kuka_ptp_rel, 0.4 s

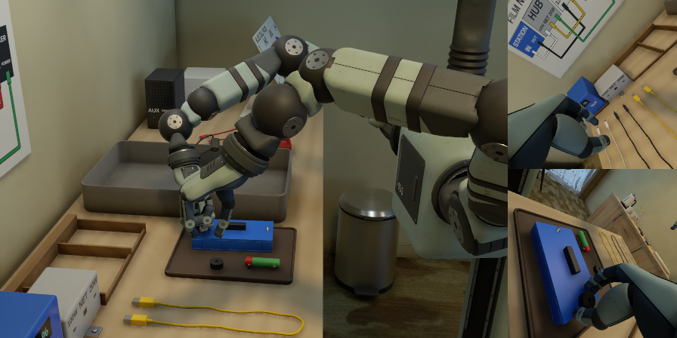R joints 122 17 38 75 8 -63 -106, 522 -72 47, -1 0 -100, -37 93 0, 30, tips 13 18 105, 20 60 105, 6 62 105, -8 34 51. L joints 164 41 39 106 59 -19 -33, 499 269 221, 0 0 -100, -100 0 0, 11, tips 13 -23 104, 13 -56 105, 5 -37 62, -8 -34 56. Torso joints 555. Base. Camera 470 987 630, -5 -91 -40, -100 5 1

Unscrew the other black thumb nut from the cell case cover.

R: PTP_REL {A1 5.44, A2 11.21, A3 8.25, A4 24.50, A5 14.31, A6 42.99, A7 36.45}
R: GRIP(38.4)
R: SET_middle({middle_x 0.0, middle_y -1.9, middle_z 0.9})
R: SET_ring({ring_x 0.0, ring_y -0.2, ring_z 2.5})
L: PTP_REL {A1 -0.14, A2 0.06, A3 -0.06, A4 -0.02, A5 -0.09, A6 0.10, A7 -0.05}
L: GRIP(11.4)
